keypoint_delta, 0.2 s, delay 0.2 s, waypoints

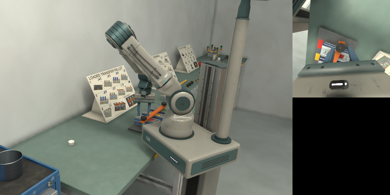R 22 577 1377, 0 100 0, -100 0 1, 43. Base. Camera 691, 2 33 94, 100 -7 0

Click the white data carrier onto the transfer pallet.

R467480483499500508500500494 B500500500
